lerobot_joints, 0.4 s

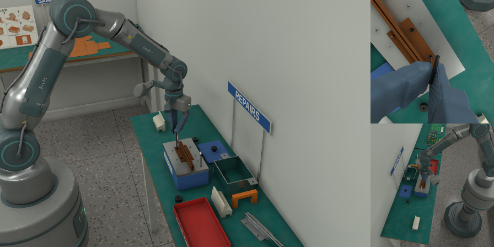R joints -24 30 104 0 47 -26, 520 215 173, -2 0 -100, -76 65 1, 3. Torso joints 195. Base. Camera 438 -901 898, 9 84 -53, 99 -13 -3
{"j1.pos": -23.6, "j2.pos": 30.0, "j3.pos": 103.5, "j4.pos": 0.2, "j5.pos": 47.3, "j6.pos": -25.8, "grip.pos": 3, "t1.pos": 195.0, "forward.pos": 0.0, "left.pos": 0.0, "turn_left.pos": 0.0}

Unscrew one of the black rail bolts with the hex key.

{"j1.pos": -23.5, "j2.pos": 29.7, "j3.pos": 104.2, "j4.pos": 0.8, "j5.pos": 46.2, "j6.pos": 2.1, "grip.pos": 0, "t1.pos": 195.0, "forward.pos": 0.0, "left.pos": 0.0, "turn_left.pos": 0.0}
